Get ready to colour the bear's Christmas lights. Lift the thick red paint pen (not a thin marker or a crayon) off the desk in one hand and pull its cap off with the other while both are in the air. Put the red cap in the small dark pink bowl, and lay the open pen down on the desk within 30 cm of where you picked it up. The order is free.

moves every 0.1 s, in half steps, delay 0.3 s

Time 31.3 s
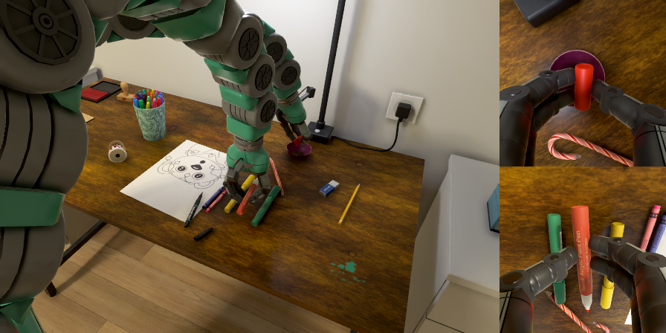C538 R498638400500600500407500536008t500488644i512513645m488513645e472520368 L535634458533592520552500415010t500515645i512487647m488487646e463540415

R500520500 L507520505
R502514501 L506516502
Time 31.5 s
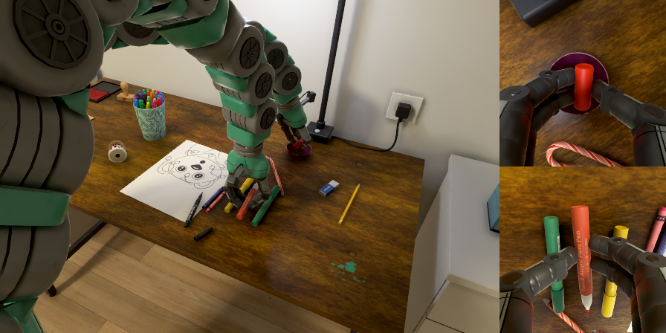C538 R498642400499600500407499536008t500488644i512513645m488513645e473523369 L536638459533592520552500415010t500515645i512487647m488487646e464544416

R500508500 L502508501
L500504500
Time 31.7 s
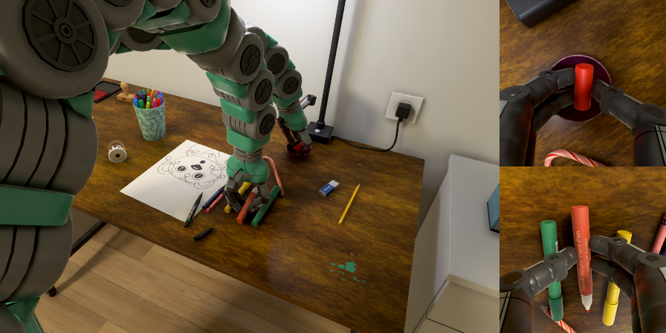C538 R498644400499600500407500536008t500488644i512513645m488513645e473524369 L536640460533592521552500415010t500515645i512487647m488487646e465546417

hold
hold
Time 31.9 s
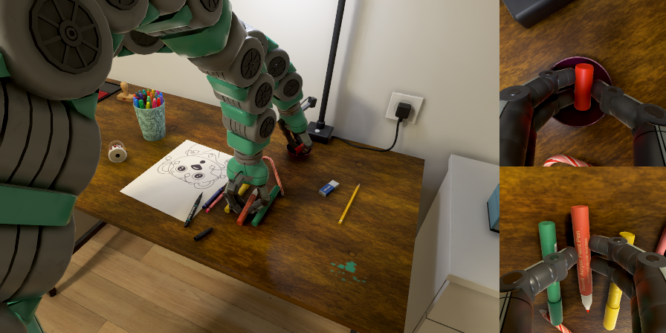C538 R498645400500600500407500536008t500488644i512513645m488513645e474525370 L537641460533592521552500415010t500515645i512487647m488487646e465547417

Rt500513494i500486494m500488495 Lt500484493i500514494m500513495
Rt500501500i500499500m500499500 Lt500499500i500501500m500501500
Rt500499500i500501500m500501500 Lt500501500i500499500m500499500
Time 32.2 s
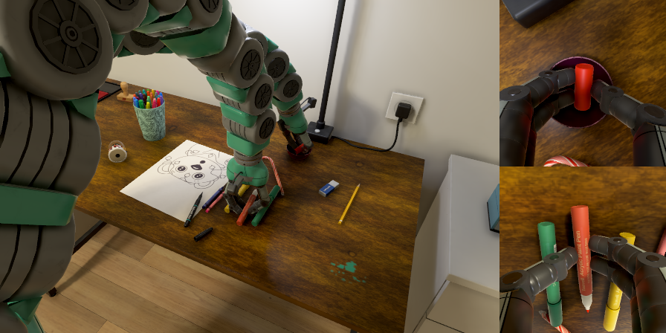C538 R498645400500600500407500536008t500488644i512513645m488513645e474525370 L537641460533592521552500415011t500515645i512487647m488487646e465547417

Rt500499500i500502500m500502500 Lt500501500i500499500m500499500
Rt500499499i500502499m500502499 Lt500501499i500498499m500498499
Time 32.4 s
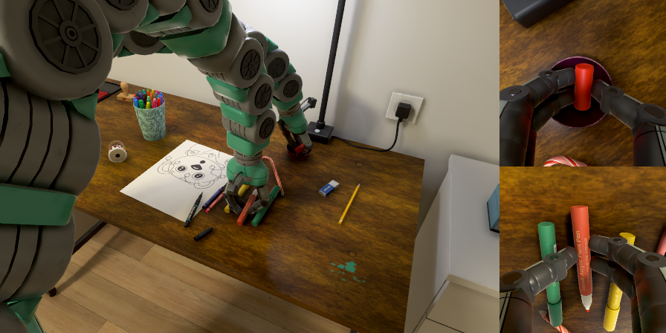C538 R498645400500600500407500536010t500486644i512513646m488513646e474525370 L537641460533592521552500415012t500516645i512486647m488486647e465547417

Rt500498500i500502500m500502500 Lt500502499i500498499m500498499
Rt500498499i500502500m500502500 Li500498500m500498500
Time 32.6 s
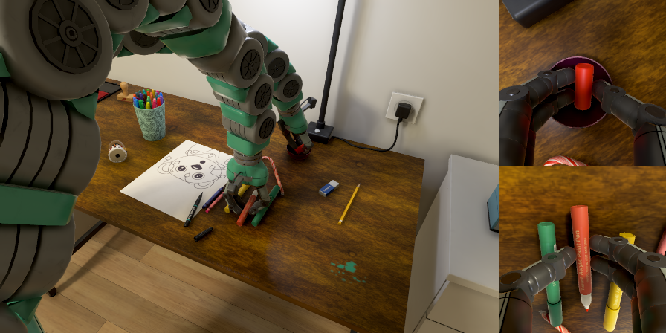C538 R498645400500600500407500536013t500485645i512514646m488515646e474525370 L537641460533592521552500415015t500517645i512485647m488485647e465547417

Rt500497500i500503500m500502500
R500492500t500497501i500503501m500503501 L498494499i500497500m500498500
